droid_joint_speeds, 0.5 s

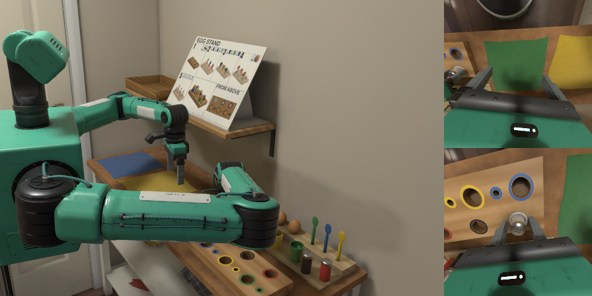R joints 87 22 -99 97 -94 81 -117, 559 -31 57, -1 0 -100, -22 98 0, 48. L joints 87 51 -80 125 92 -97 75, 460 200 178, 0 0 -100, 0 100 0, 110. Torso joints 594. Base. Camera 116 -977 741, 38 86 -35, 92 -39 3

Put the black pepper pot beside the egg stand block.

[0.09, 0.01, 0.07, 0.03, 0.10, 0.10, 0.00, 0.56, 0.00, 0.00, 0.00, 0.00, 0.00, 0.00, 0.00, 0.00, 0.000, 0.000, 0.000, 0.000]
